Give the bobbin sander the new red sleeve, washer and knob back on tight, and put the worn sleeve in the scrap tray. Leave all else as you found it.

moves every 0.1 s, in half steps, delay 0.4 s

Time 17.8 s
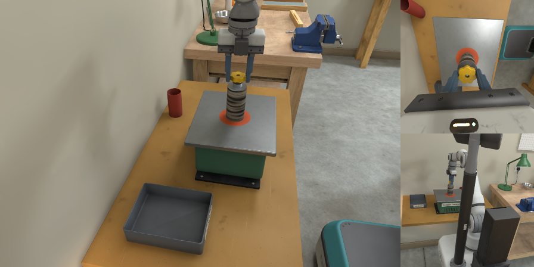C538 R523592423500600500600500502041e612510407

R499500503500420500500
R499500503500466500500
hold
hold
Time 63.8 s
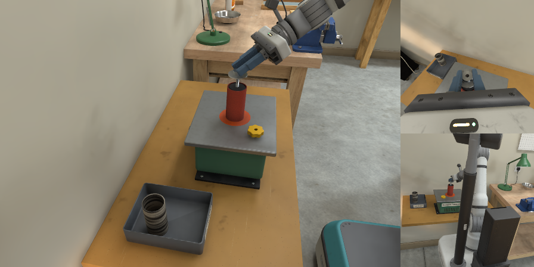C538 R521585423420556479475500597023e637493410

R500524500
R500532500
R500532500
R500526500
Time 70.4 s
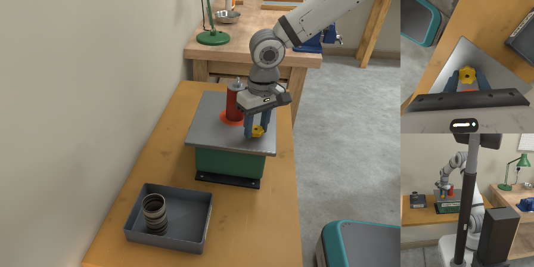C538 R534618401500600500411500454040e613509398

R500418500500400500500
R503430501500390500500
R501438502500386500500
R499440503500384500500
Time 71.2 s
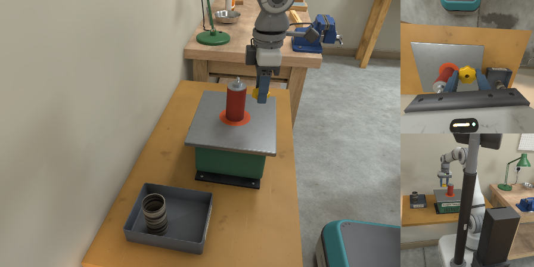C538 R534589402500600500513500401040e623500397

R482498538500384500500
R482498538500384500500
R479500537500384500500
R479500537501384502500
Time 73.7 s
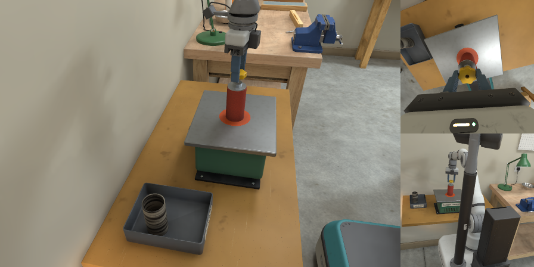C538 R523591423500600500539500592040e612510407

R502506499499632498500
R502506499500632500500
R502506499499630498500
R502506499499630498500
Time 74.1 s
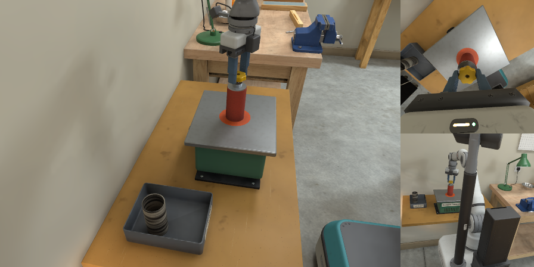C538 R523591424500600500581500559040e612510407

R502506499500632500500
R502506499499632498500
R500506500499632498500
R500506500499632498500
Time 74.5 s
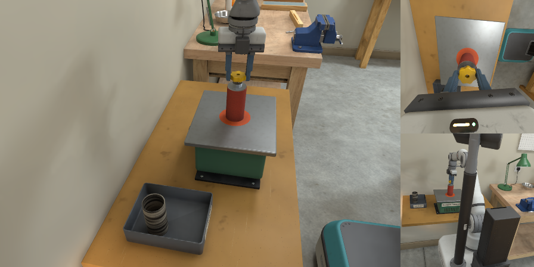C538 R523591424500600500597500474040e612510407

R500506500498632501500
R500506500498632501500
R500506500497632499500
R500506500497632499500
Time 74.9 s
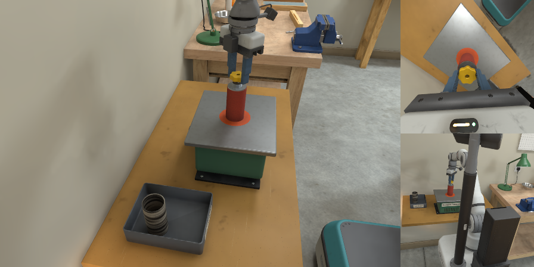C538 R523591423500600501549500413040e612510407

R500506500497632499500
R500506500500632500500
R500506500500632500500
R500506500500630500500
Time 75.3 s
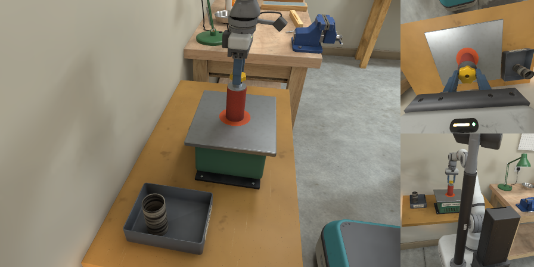C538 R523591423500600500452500412040e612510407

R500506500498630501500
R500506500500632500500
R500506500500632500500
R500506500500632500500
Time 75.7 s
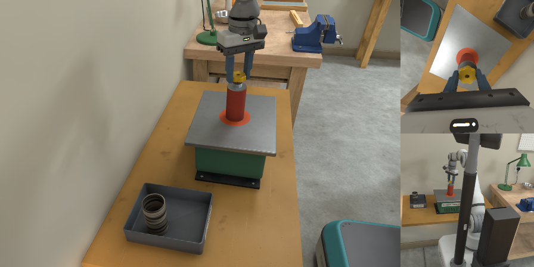C538 R523591423500600500402500483040e612510407

R500506500500632500500
R500506500500632500500
R500506500500604500500
R500506500500558500500
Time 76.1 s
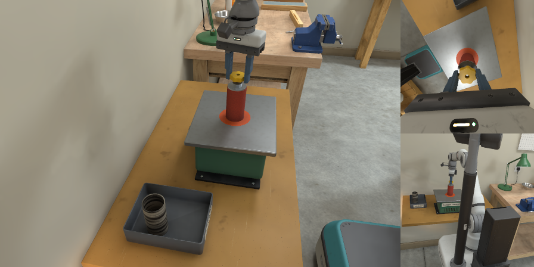C538 R523591423500600500425500566040e612510407

hold
hold
hold
R502506499500500500510
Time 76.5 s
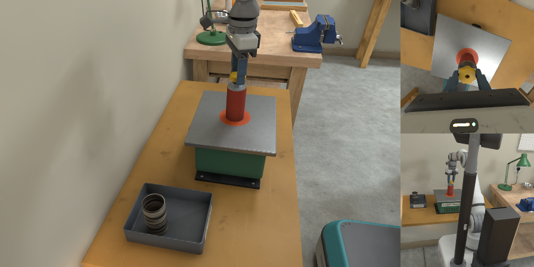C538 R523592423500600500493500600040e612510407

hold
hold
hold
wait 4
R500498500500474500500
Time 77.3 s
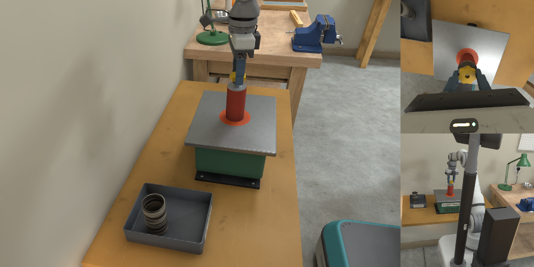C538 R523592423500600500496500600040e612510407

R500498500500426500500
R500498500500386500500
R500500500500372500500
R500500500500370500500
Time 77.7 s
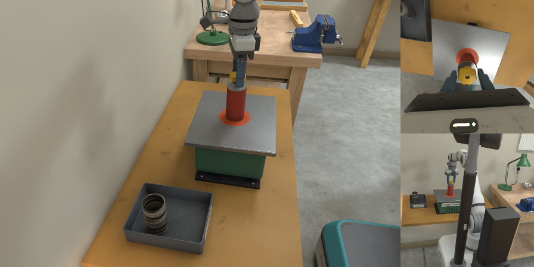C538 R523592423500600500496500600050e612510407

R500500500500370500500
R502498499500370500500
R503498501500370500500
R500500500500370500500
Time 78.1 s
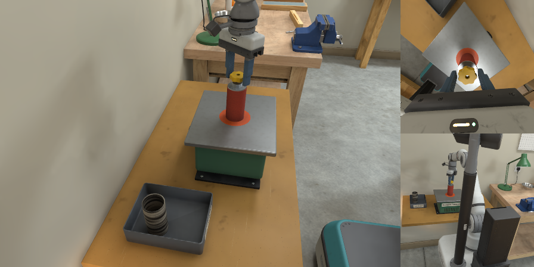C538 R523592423500600500421500561050e612510407

R500500500500370500500
R500500500500370500500
R500498500500370500500
R500498500500370500500
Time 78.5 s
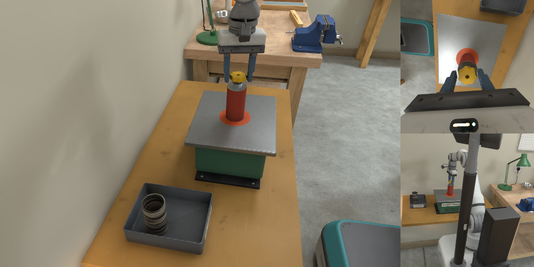C538 R523592423500600500403500476050e612510407

R500500500500370500500
R502500499500370500500
R500500500500370500500
R500498500500370500500
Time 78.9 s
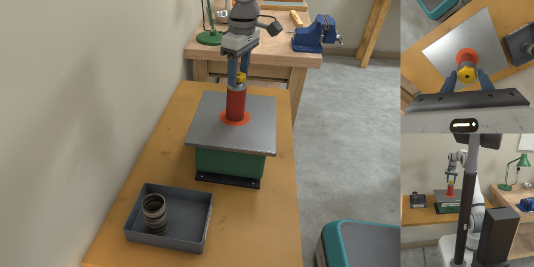C538 R523592423500600500449500414050e612510407

R500498500500370500500
R503498501500370500500
R500500500500370500500
R500500500500370500500
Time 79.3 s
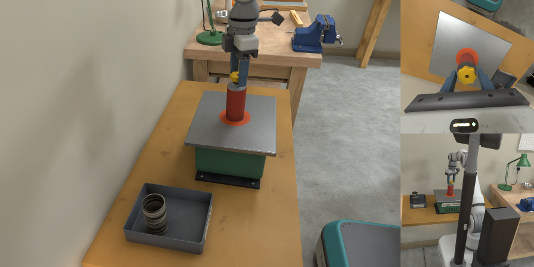C538 R523592423500600500545500411050e612510407

R500500500501370502500
R502500499501398502482
R502498499500446500500
R500498500
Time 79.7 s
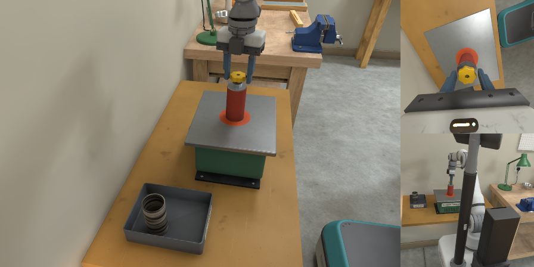C538 R523592423501600500595499469050e612510407

R501498502500498500500
hold
hold
R501500502500528500490
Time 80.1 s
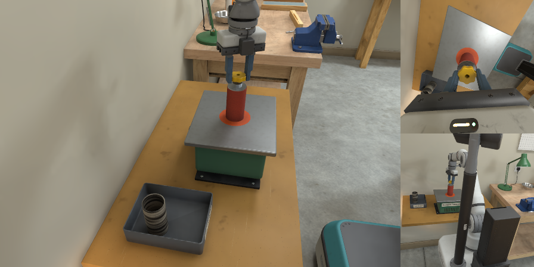C538 R523592423500600500596499526040e612510407

R501500502500576500500
R501500502500614500500
R501500502500628500500
R501500502500630500500
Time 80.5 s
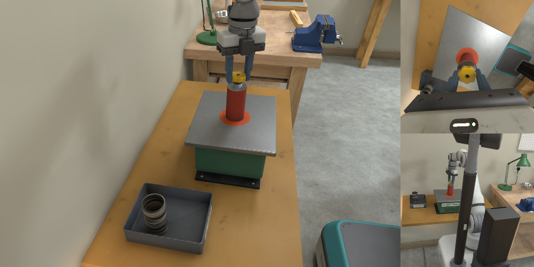C538 R523592423500600500598500521040e612510407

R501500502500632500500
R501500502500632500500
R503500501500630500500
R503500501500630500500
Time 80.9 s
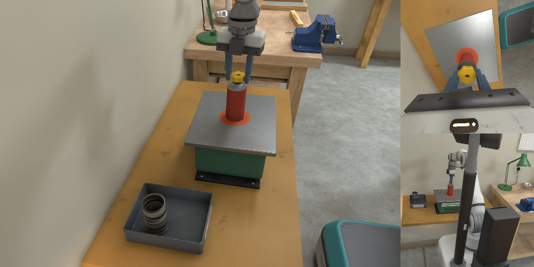C538 R523592423500600500588500453040e612510407

R503500501500630500500
R502500499500630500500
R502500499500630500500
R502500499499630498500
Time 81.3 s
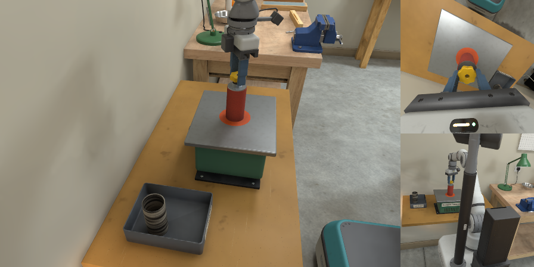C538 R523592423500600500517500402040e612510407

R502500499499630498500
R502500499500630500500
R502500499500630500500
R501500497500630500500
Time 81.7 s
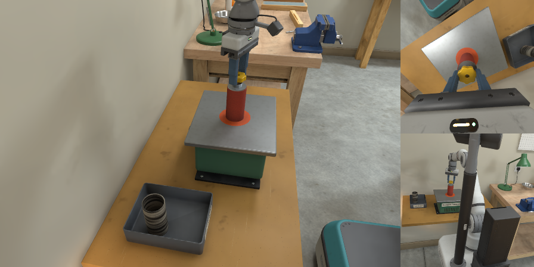C538 R523592424500600500426500433040e612510407

R501500497499630498500
R501500497499630498500
R499500498500630500500
R499500498500630500500
